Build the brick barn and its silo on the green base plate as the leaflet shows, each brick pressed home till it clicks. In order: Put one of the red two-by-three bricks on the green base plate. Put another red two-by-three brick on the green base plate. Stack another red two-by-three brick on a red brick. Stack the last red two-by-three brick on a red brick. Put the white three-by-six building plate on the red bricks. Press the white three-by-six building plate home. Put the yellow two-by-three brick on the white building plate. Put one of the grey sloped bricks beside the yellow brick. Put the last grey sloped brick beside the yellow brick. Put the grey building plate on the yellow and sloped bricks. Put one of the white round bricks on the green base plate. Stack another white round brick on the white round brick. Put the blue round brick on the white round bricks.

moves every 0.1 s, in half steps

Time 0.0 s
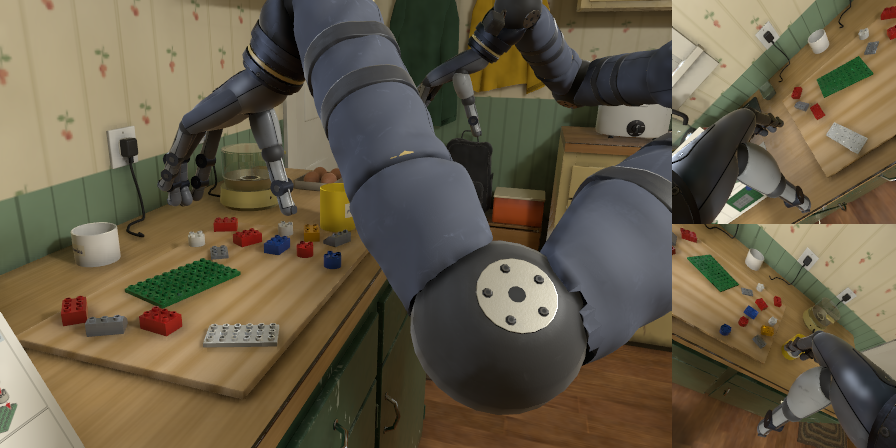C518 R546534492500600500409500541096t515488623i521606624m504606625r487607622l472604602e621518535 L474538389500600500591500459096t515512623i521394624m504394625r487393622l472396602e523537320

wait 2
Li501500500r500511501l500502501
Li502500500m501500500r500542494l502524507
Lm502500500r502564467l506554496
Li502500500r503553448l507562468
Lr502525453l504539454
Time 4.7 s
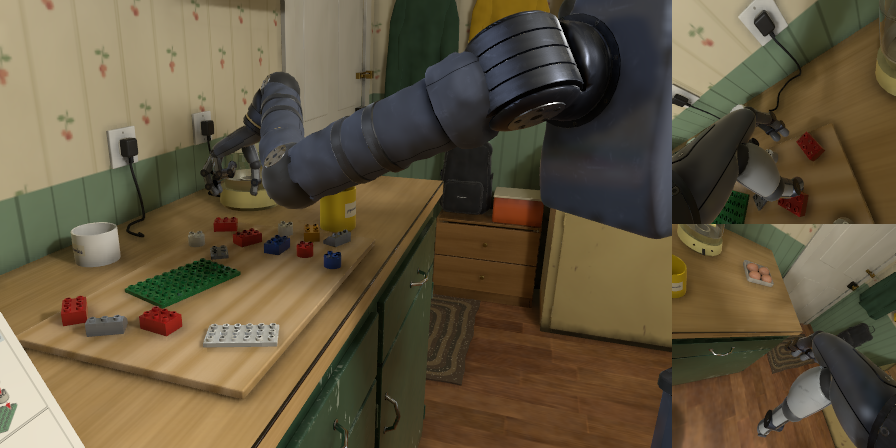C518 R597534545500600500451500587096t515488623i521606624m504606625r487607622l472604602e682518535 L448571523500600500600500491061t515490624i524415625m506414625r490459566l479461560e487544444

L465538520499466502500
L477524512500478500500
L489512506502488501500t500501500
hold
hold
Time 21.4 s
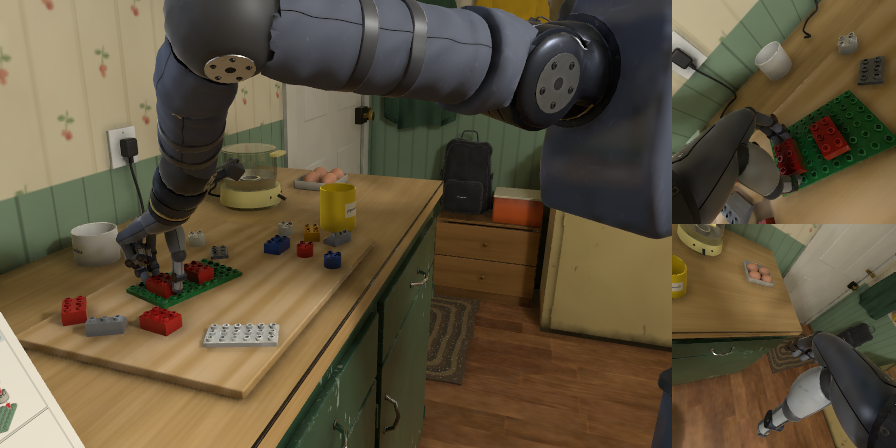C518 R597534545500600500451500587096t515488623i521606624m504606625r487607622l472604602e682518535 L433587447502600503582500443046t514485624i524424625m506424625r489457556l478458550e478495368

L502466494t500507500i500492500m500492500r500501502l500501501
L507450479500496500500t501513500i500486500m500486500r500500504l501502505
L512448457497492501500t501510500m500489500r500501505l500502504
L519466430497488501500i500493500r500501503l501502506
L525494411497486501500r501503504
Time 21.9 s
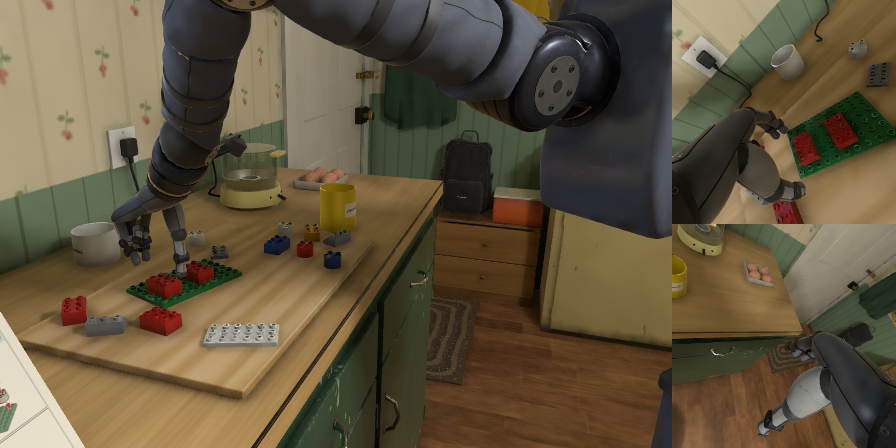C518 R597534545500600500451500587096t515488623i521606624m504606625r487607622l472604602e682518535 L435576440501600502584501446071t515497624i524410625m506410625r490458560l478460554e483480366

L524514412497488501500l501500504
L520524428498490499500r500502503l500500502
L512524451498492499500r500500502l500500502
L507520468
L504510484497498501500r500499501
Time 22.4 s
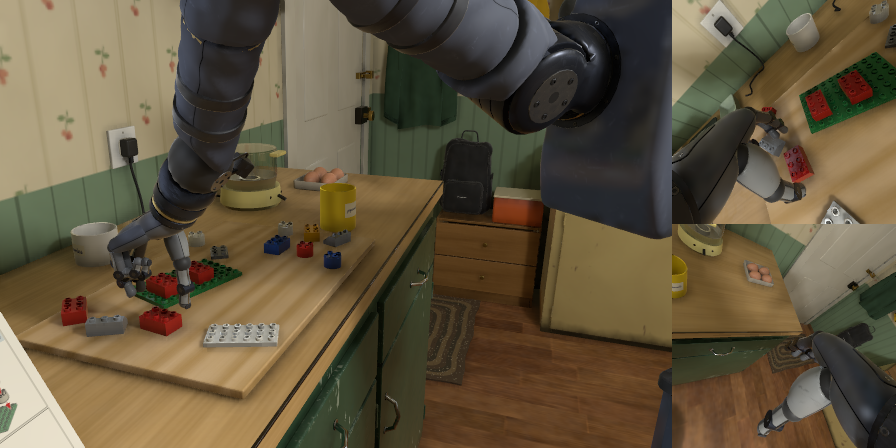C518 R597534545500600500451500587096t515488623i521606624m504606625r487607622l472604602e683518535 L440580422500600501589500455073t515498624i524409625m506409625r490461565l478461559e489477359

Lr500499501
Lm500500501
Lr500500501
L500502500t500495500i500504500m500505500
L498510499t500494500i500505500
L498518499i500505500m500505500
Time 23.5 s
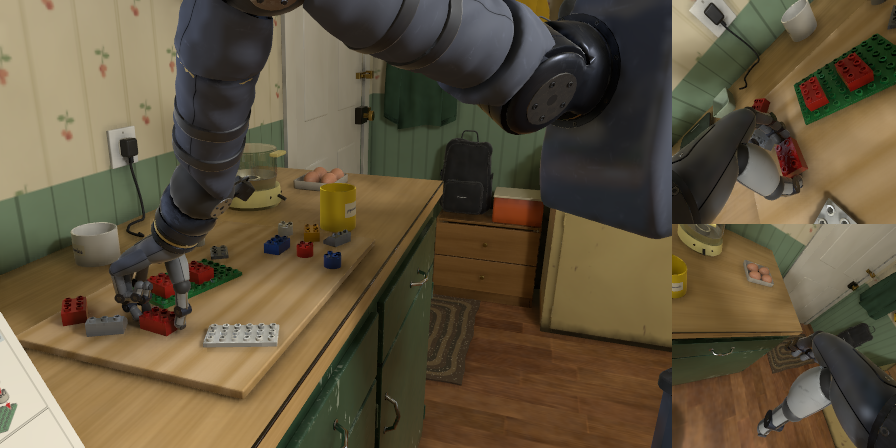C518 R597534545500600500451500587096t515488623i521606624m504606625r487607622l472604602e682518535 L440588421500600500589500455052t515487624i524420625m506420625r490460566l478461560e487483358

Lt500496500i500505500m500505500
L500500500t500496500i500505500m500505500
Lt500496500i500505500m500505500
Lt500499500i500501500m501500500
L500496500t501487498i499505499m500505498r500500499l501500499
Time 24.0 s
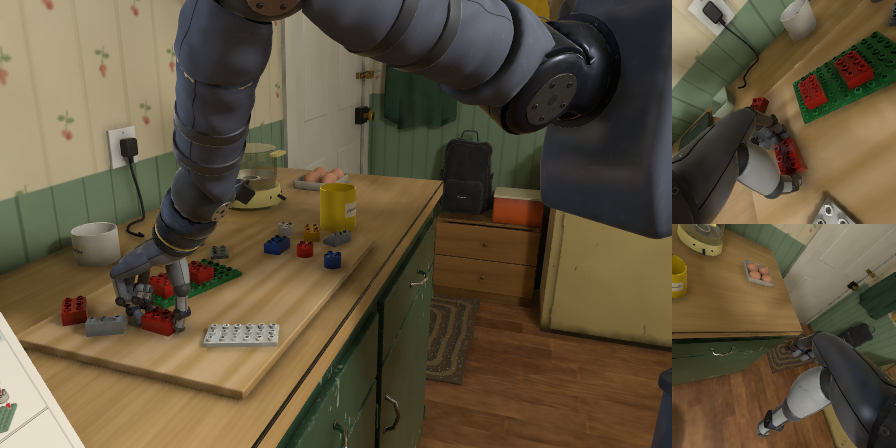C518 R597534545500600500451500587096t515488623i521606624m504606625r487607622l472604602e682518535 L440589421500600500589500455045t515485624i524425626m506425625r490460566l478461560e487484358

L501484503t502473494i499511497m500510496r500500497l501500497
L502468510500502500500t503465490i498516496m499516495
L503456534500504500500r500500497
L505454561500508500500t503466490i498518496m499517495r500500497l501500497
L507464586499512497500i499518496m500517495r500500497
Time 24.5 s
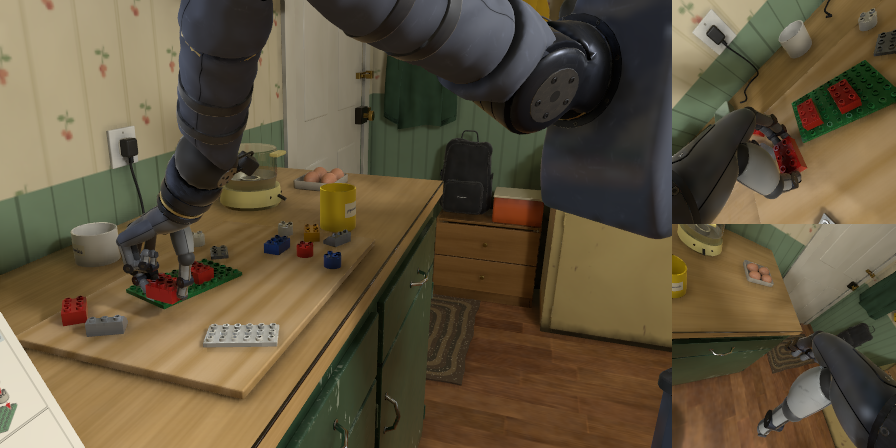C518 R597534545500600500451500587096t515488623i521606624m504606625r487607622l472604602e682518535 L441580430500600500587500451041t516482624i523426625m506426625r490460562l479461556e487479360

L507476601499514497500r500500497
L507486607500514500500t502466490r500500497l500500498
L508494605502512501500
L508498590502512501500
L505504570500510500500r499499498l500499498
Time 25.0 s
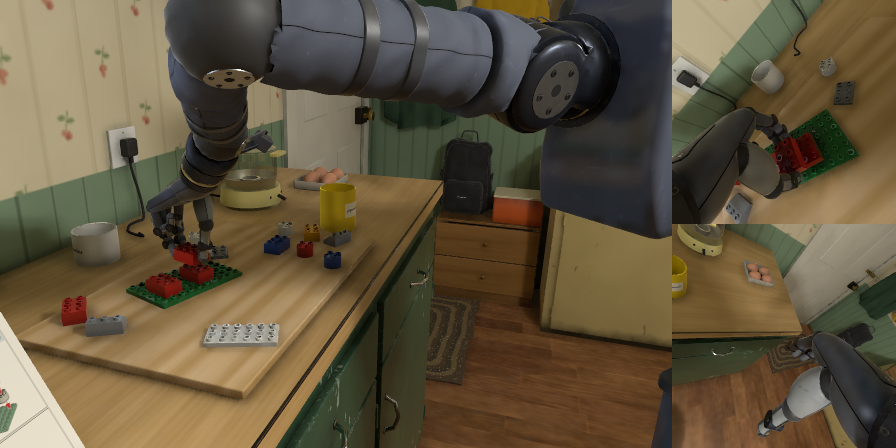C518 R597534545500600500451500587096t515488623i521606624m504606625r487607622l472604602e682518535 L443577456501600500581499441041t515483624i524426625m507426625r491460558l479461553e478496367

L503510540
L501514518
L500510504
Lt503466490r500498499l500499499
L501500498502500501500
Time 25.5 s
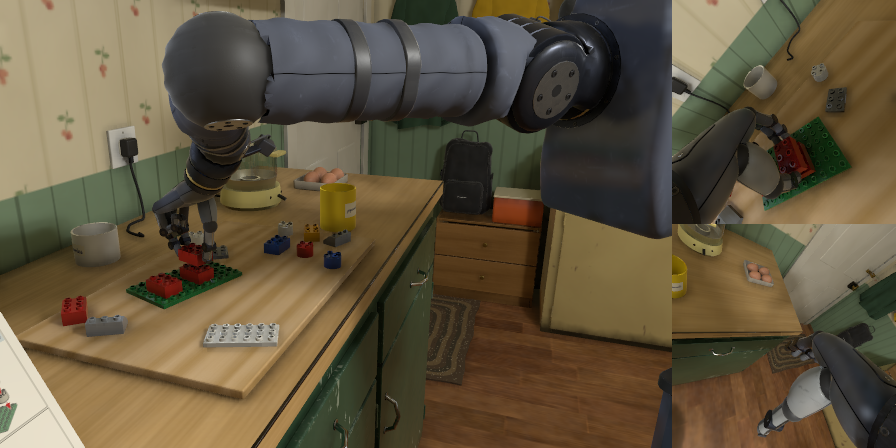C518 R597534545500600500451500587096t515488623i521606624m504606625r487607622l472604602e682518535 L443580459501600500580499440041t515483624i524426625m507426625r490459557l478459551e476505369

hold
hold
L500508500
L500512500
L499512502498502499500
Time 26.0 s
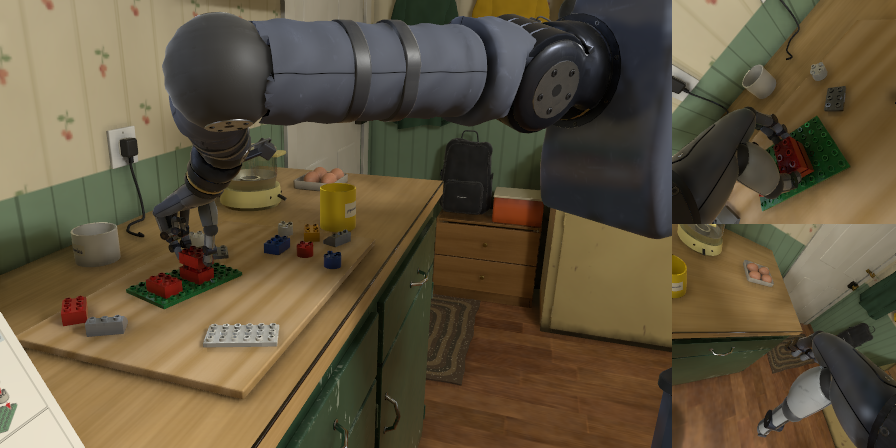C518 R597534545500600500451500587096t515488623i521606624m504606625r487607622l472604602e683518535 L443581459500600500580500440041t515483624i524426625m507426625r490458556l478459551e476505369

L497506501
L498502499500500500500
L502500496
L505502498
hold
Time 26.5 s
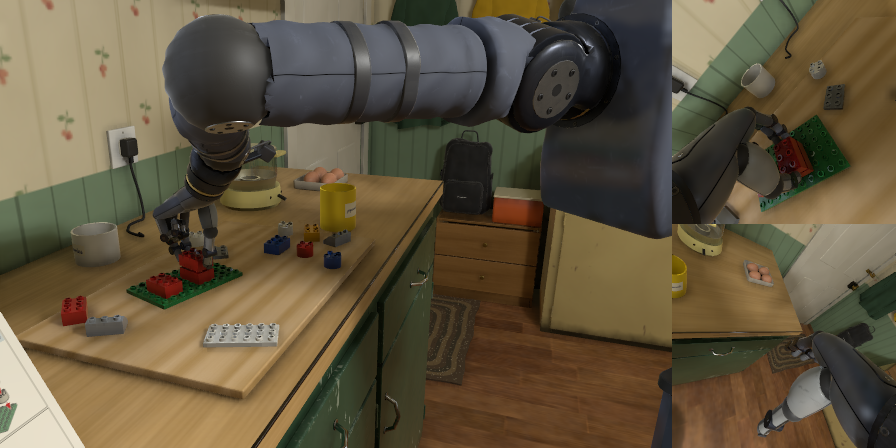C518 R597534545500600500451500587096t515488623i521606624m504606625r487607622l472604602e682518535 L443582459500600500580500440041t515482624i524426625m507426625r490458556l478459551e476506369

L501502503t504466490r500499500l500499500
L498502506
L497502503
L495502496
L499502493
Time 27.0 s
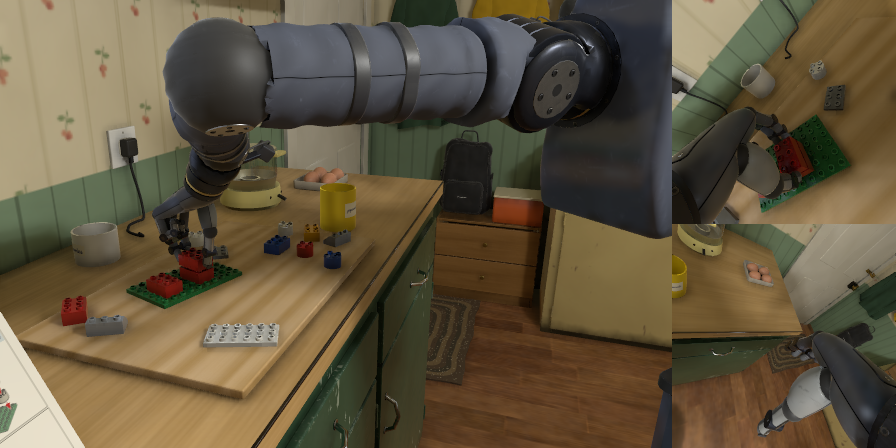C518 R597534545500600500451500587096t515488623i521606624m504606625r487607622l472604602e682518535 L443582460501600500580499440041t516483624i524426625m507426625r490457556l478458551e476507369

L504504495
L504512500
L501520503
L501526503
L499532502
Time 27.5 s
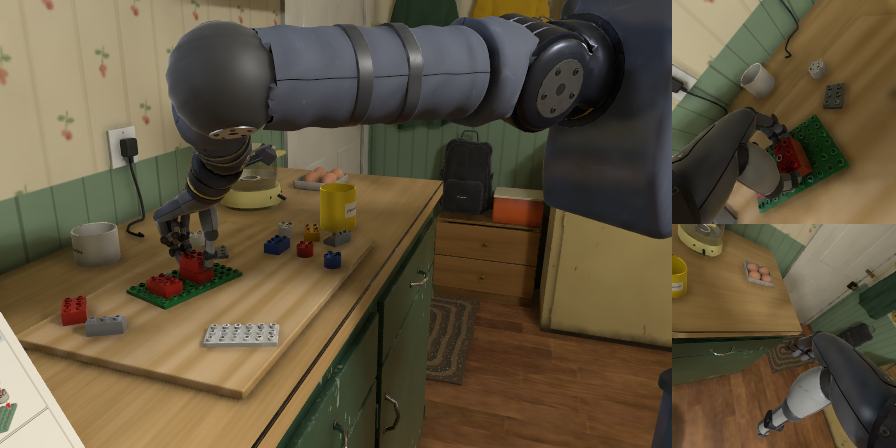C518 R598534544500600500451500587096t515488623i521606624m504606625r487607622l472604602e682518535 L443583459500600500580500440041t515483624i524427625m506427625r490457556l478458551e476507370

L499530502
L500524500
L500512500
L500502500
L502500501
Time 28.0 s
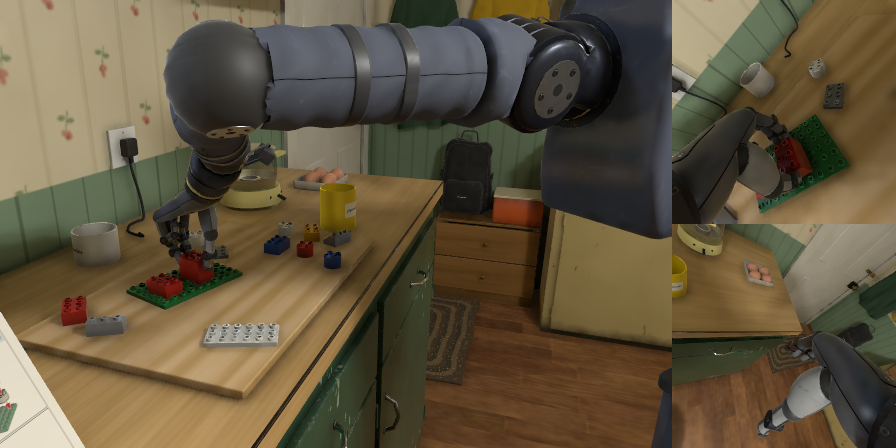C518 R597534545500600500451500587096t515488623i521606624m504606625r487607622l472604602e683518535 L443583459501600500580499440041t515483624i524427625m506427625r490457556l478458551e476507370

hold
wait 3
Lt501473494i499512498m499512497
Lt500491499i500504499m500504499
Lt500501500i500499500m500499500
L498498499t500502500i500498500m500498500
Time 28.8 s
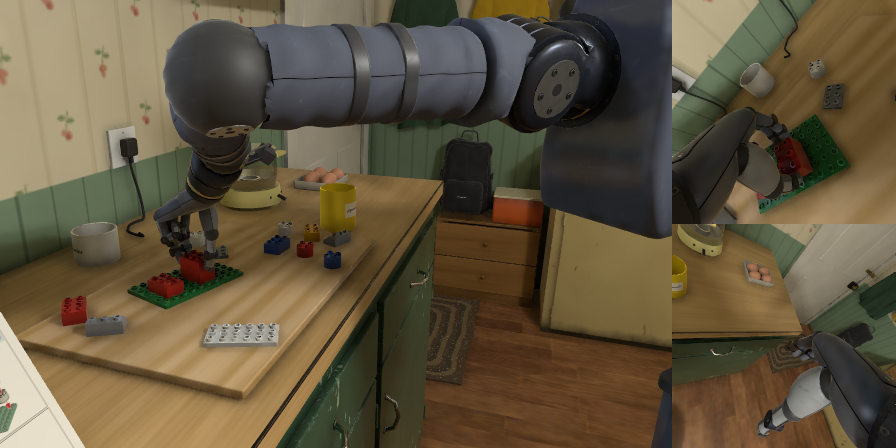C518 R597534545500600500451500587096t515488623i521606624m504606625r487607622l472604602e682518535 L443583459501600500580499440045t515485624i524425625m506425625r490457556l478458551e476507370

L498480499t500503500i500497500m500497500
L493458495500502500500t500504500i500496500m500496500
L476440479500510500500t500510499i500488500m500488500r500501502l501502502
L457438462500520500500t500511499i500487500m500486500r500502506l501503504
L443460450500526500500t500508500r500501504l500501504
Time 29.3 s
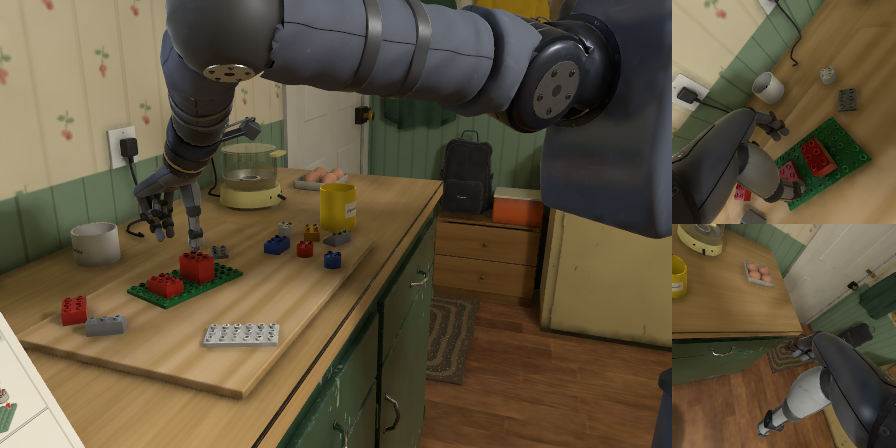C518 R597534545500600500451500587096t515488623i521606624m504606625r487607622l472604602e682518535 L437571454501600499574499432068t515496624i524412625m506412625r490459560l479460554e478495367

L437488443500526500500r500501503l500501503
L432504441500526500500i500498500r500500502
L428514439502528501500l500500502e503516488
L430524440502528501500t500499500r500500502l500500502e498550484
L435532442500530500500r500500502e492564492
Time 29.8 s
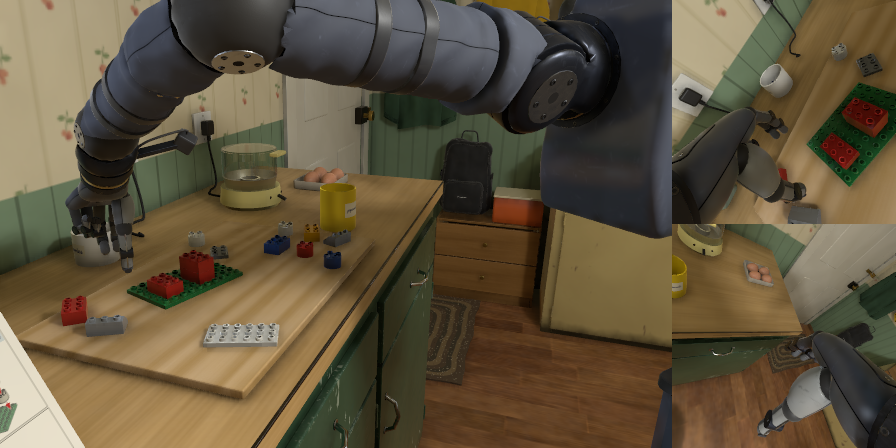C518 R597534545500600500451500587096t515488623i521606624m504606625r487607622l472604602e683518535 L420573439500600500557500418073t515498624i524409625m506409625r490459563l478460557e480493364

L438536446499530502500r500500502l501500502
L444534452499526502500r500500502
L459528463499518502500
L477520477499512502500r500501501l500500501
L491510490r500501501
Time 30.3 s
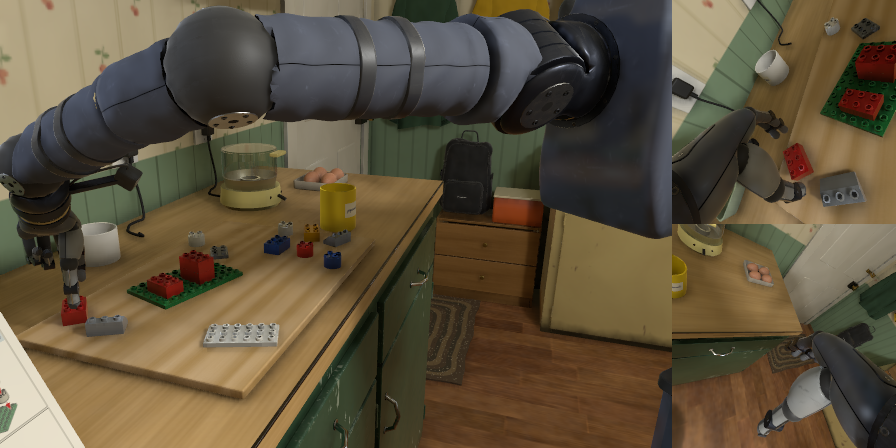C518 R597534545500600500451500587096t515488623i521606624m504606625r487607622l472604602e683518535 L407581428500600500539500408072t515497624i524409625m506409625r490459565l479461559e478504367

L499502497500502500500
hold
L500500500
hold
L500502500t500494500i500506500m500505500
L498510499
L497520497t500494500i500506500m500505500
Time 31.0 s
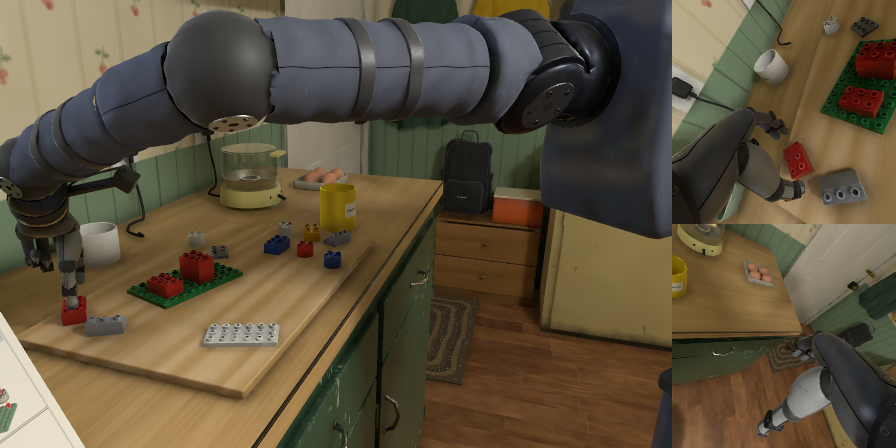C518 R597534545500600500451500587096t515488623i521606624m504606625r487607622l472604602e682518535 L407582428500600500539500408067t515494624i524412625m506411625r490460566l478461559e477505367

L499526497t500495500i500506500m500505500
L498528499t500495500i500506500m500505500
L500524500t499495500i500505500m500505500
L502518501t499496500i500505500m500505500
Lt500496500i500505500m500505500
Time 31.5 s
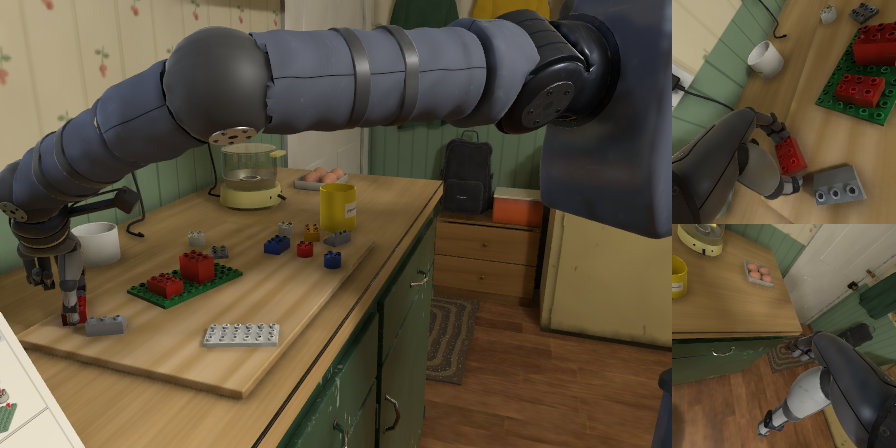C518 R597534545500600500451500587096t515488623i521606624m504606625r487607622l472604602e682518535 L407589428500600500539500408050t515486624i524421625m506420625r490460566l478461559e476508369

Lt500496500i500505500m500505500
Lt500496500i500505500m500505500
Lt500501500i499500500m500504500
Lt500497500i499501500m500501500
L500492500t501483497i499507499m500506498r500500498l500500499
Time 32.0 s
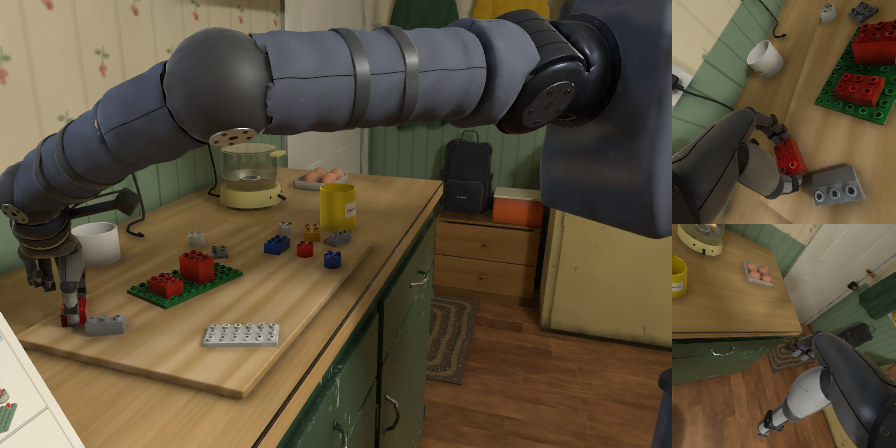C518 R597534545500600500451500587096t515488623i521606624m504606625r487607622l472604602e682518535 L407589428500600500539500408045t515485624i523425625m506425625r490460566l478461559e476508369

L504474502500498500500t503469493i499514497m500512496r500500497l501500497
L517458511500490500500t503465490i499517496m499515495
L542452529500476500500t503467491i498517496r500500497
L562456539500466500500t503466490i498519496m499517495r500500497l501500498
L561470541500466500500l500500498
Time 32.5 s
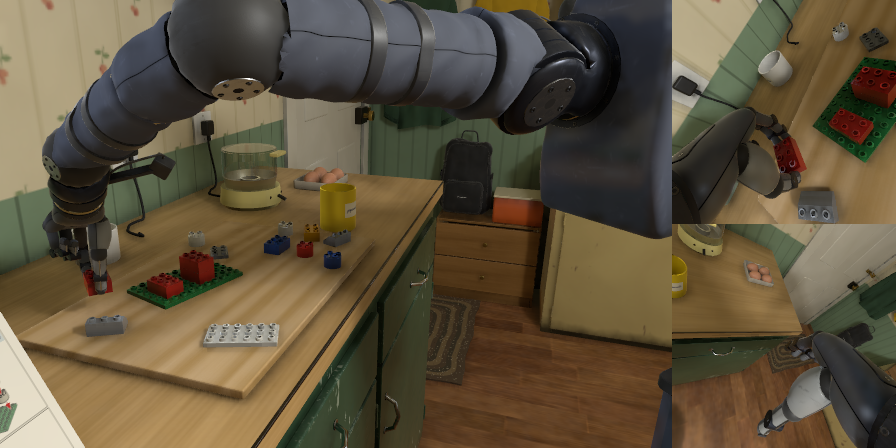C518 R597534545500600500451500587096t515488623i521606624m504606625r487607622l472604602e682518535 L416579434500600499555500417041t515482624i523426625m506425625r490460561l479461556e480498364

L553484538501468498500r500500497l500500498
L550494536501470498500r500500497l500500498
L552496537501470498500
L557500539501468498500r500499498l500499498e499500502
L553502538500468500500e496520498
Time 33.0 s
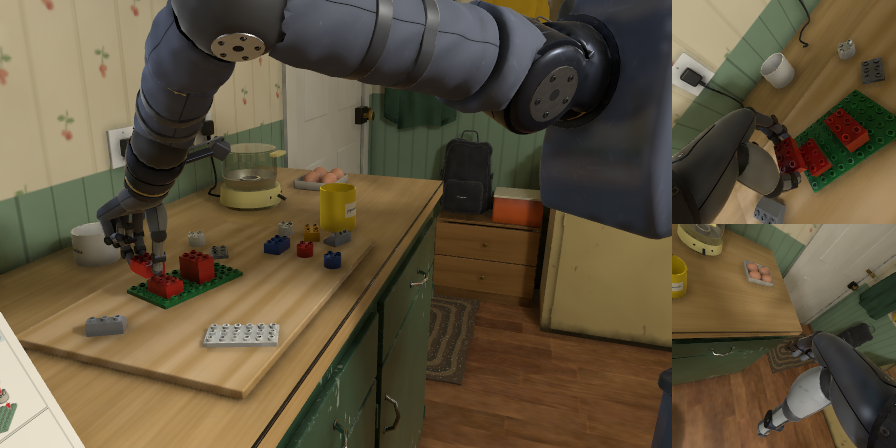C518 R597534545500600500451500587096t515488623i521606624m504606625r487607622l472604602e682518535 L431577444501600500576499435041t515482624i524426625m506426625r491460558l479460553e481491364

L535508526501478503500
L515514511502488501500r499499499l500499499
hold
L500504500
Lr500499499l500499499
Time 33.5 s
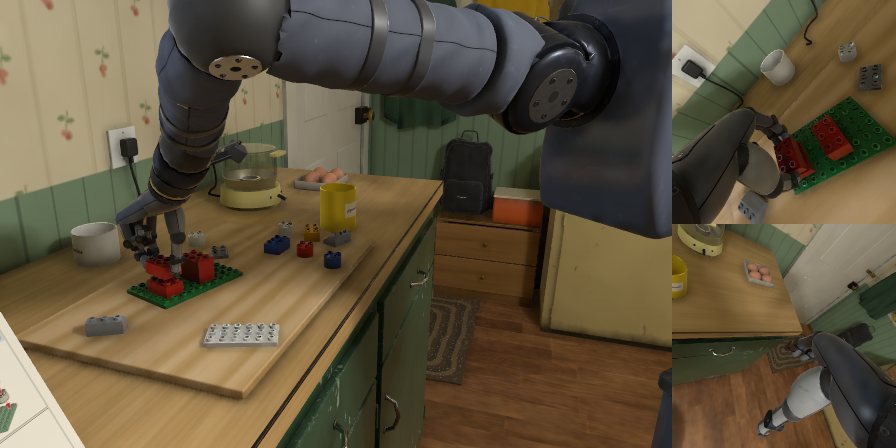C518 R597534545500600500451500587096t515488623i521606624m504606625r487607622l472604602e682518535 L434579446500600500581500441041t515482624i524426625m506426625r490459557l478459551e480494365

hold
L500502500
L498508499500498500500
L498512499500496500500
L497510501
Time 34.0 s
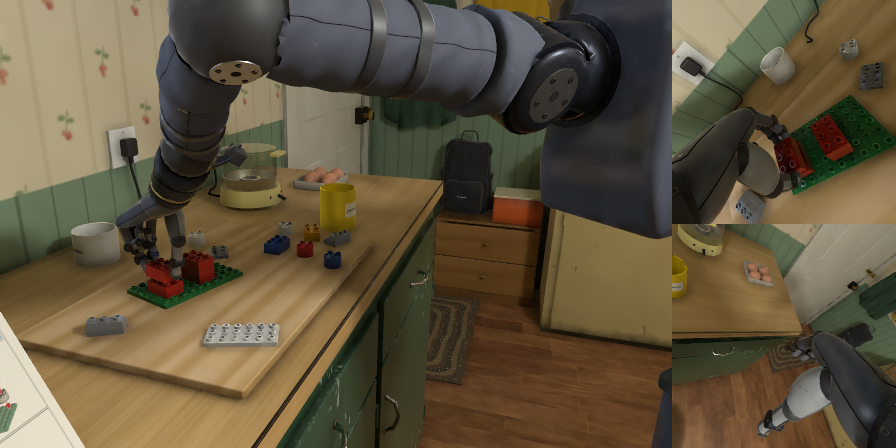C518 R597534545500600500451500587096t515488623i521606624m504606625r487607622l472604602e682518535 L434581446500600500582500443041t515482624i524426625m506426625r490458556l478458551e479495365

L497506501
L501502498
L503502497
L504502500
L504502502
